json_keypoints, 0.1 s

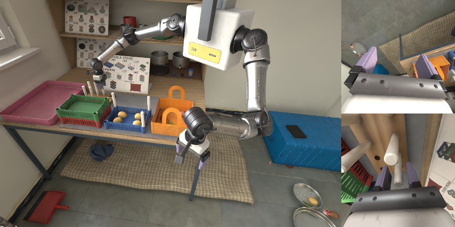R 409 -662 125, 0 0 -100, -81 -59 0, 38. L 550 302 288, 0 0 -100, 0 -100 0, 94. Base. Camera 903 498 813, -58 -51 -63, -68 73 4
{"right": {"points": [408.9, -662.3, 245.4, 432.0, -644.8, 125.4, 385.3, -679.0, 125.4]}, "left": {"points": [550.4, 301.6, 407.5, 550.4, 244.7, 287.5, 550.4, 358.7, 287.5]}, "base": [0.0, 0.0, 0.000]}

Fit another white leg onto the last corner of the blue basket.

{"right": {"points": [408.4, -662.3, 245.9, 432.1, -645.1, 126.0, 385.4, -679.3, 125.8]}, "left": {"points": [550.4, 301.3, 407.3, 550.3, 244.4, 287.3, 550.4, 358.4, 287.3]}, "base": [-0.1, 0.0, 0.000]}
